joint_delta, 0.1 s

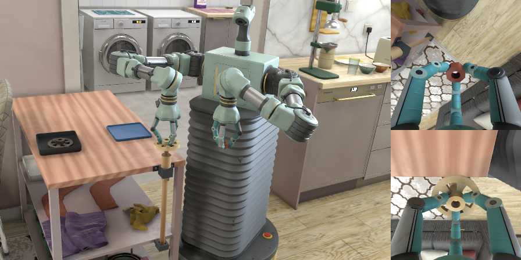R joints 96 27 -91 111 -119 109 109, 441 -83 113, 0 0 -100, -50 87 0, 30, tips 0 -23 146, 20 11 145, -19 11 146. L joints 81 32 -64 124 -143 146 165, 393 132 143, 0 0 -100, -67 74 0, 30, tips 0 24 146, 21 -11 146, -19 -10 144. Torso joints 246. Base. Camera 1716 757 784, -81 -46 -38, -51 85 7

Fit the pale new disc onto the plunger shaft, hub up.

R492500497502493494505486t500514494i481491490m519489490 L500500500500500500500485t500479491i476513486m525514483 B500500500
